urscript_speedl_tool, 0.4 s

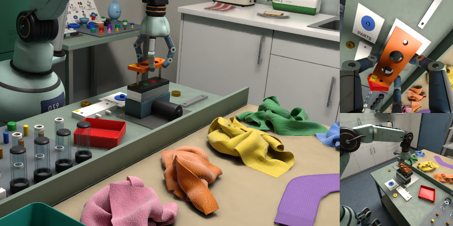R -25 407 1462, 0 100 -1, 81 -1 -59, 64, tips 0 -46 147, 31 20 145, -30 21 145. Base. Camera 570, 2 36 93, 100 -6 0

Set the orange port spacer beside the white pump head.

speedl(in_tool([-0.073, -0.063, -0.023, 0.00, 0.00, 0.00]), a=5)
rq_move(166)
set_thumb([0.000, 0.000, 0.000])
set_index([0.003, -0.001, 0.000])
set_middle([-0.002, -0.001, 0.000])
set_base([0.000, 0.000, 0.000])
